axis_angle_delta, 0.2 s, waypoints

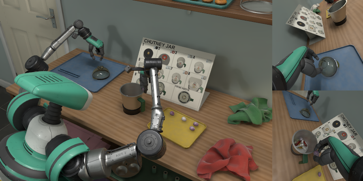R 604 -81 157, 1 0 -100, 55 84 0, 15, tips 15 32 125, 24 63 126, 6 62 125, -10 41 60, -22 40 54. L 629 368 131, -2 0 -100, -59 80 1, 16, tips 15 -25 124, 15 -68 125, 6 -44 74, -10 -40 66, -21 -39 60. Base. Camera -91 -828 878, 53 62 -58, 76 -65 0

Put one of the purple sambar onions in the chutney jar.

right position: -2.3 5.1 1.2; rotation: -0.01 0.02 1.00 2.2; gripper: 0.1; thumb: 0.1 0.7 -0.2; index: -0.1 -0.3 -0.1; middle: 0.0 -0.3 -0.1; ring: 0.0 0.0 0.0; little: 0.1 -0.1 0.0
left position: 0.0 0.0 0.0; gripper: 1.6; thumb: 0.0 0.0 0.0; index: 0.0 0.0 0.0; middle: 0.0 0.0 0.0; ring: 0.0 0.0 0.0; little: 0.0 0.0 0.0
base: 0.0 0.0 0.0
